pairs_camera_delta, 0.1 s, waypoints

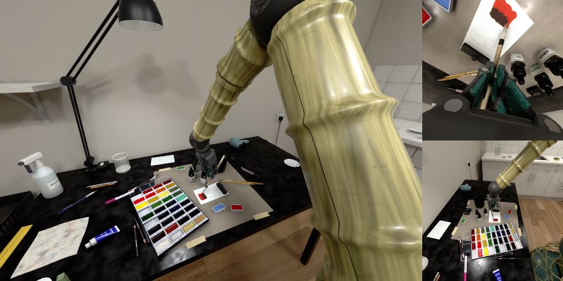R 6 165 774, 24 75 62, -74 -28 61, 10. Base. Camera 561, 0 -91 -42

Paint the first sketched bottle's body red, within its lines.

position x=+12 y=+3 z=-6 rotation rx=+0.3 ry=-0.2 rz=+0.1 grip=-10 | base forward=+0 left=+0 turn_left=+0.0
